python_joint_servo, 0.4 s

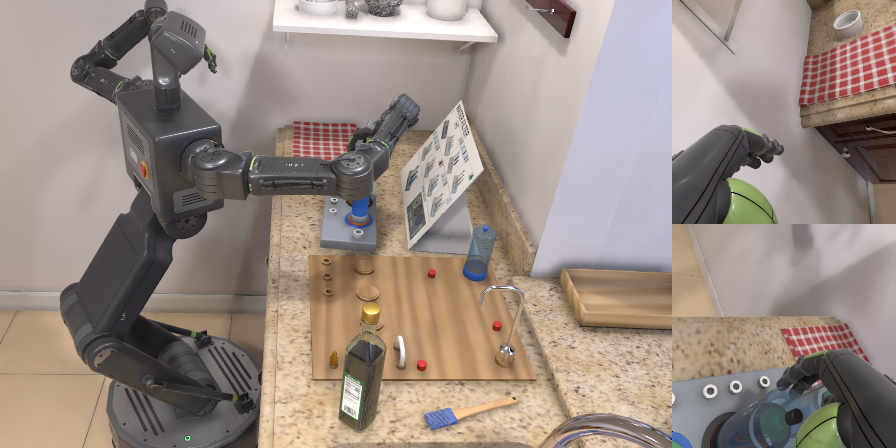R joints 98 43 -86 76 127 -85 -65, 501 -178 159, -1 0 -100, -18 98 0, 66, tips 15 6 124, 24 87 125, 6 87 125, -10 41 66, -21 39 59. L joints 112 107 -61 131 103 -98 26, 261 405 250, 0 -1 -100, -100 0 0, 96, tips 15 12 123, 21 -106 124, 4 -106 125, -13 -107 122, -28 -104 102. Torso joints 419. Base. Camera -466 -1403 1022, 48 67 -57, 83 -55 7
right.servo_j([1.704, 0.753, -1.500, 1.327, 2.220, -1.485, -1.135])
right.gripper.move(0.066)
right.move_thumb(0.015, 0.006, 0.124)
right.move_index(0.024, 0.087, 0.125)
right.move_middle(0.006, 0.087, 0.125)
right.move_ring(-0.010, 0.041, 0.066)
right.move_little(-0.021, 0.039, 0.059)
left.servo_j([1.958, 1.866, -1.070, 2.282, 1.796, -1.708, 0.457])
left.gripper.move(0.096)
left.move_thumb(0.015, 0.012, 0.123)
left.move_index(0.021, -0.106, 0.124)
left.move_middle(0.004, -0.106, 0.125)
left.move_ring(-0.013, -0.107, 0.122)
left.move_little(-0.028, -0.104, 0.102)
torso.move(0.419)
base.move(0.000, 0.000, 0.000)

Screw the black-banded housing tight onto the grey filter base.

right.servo_j([1.704, 0.757, -1.502, 1.333, 2.212, -1.476, -1.130])
right.gripper.move(0.060)
right.move_thumb(0.015, 0.010, 0.124)
right.move_index(0.023, 0.083, 0.125)
right.move_middle(0.006, 0.084, 0.125)
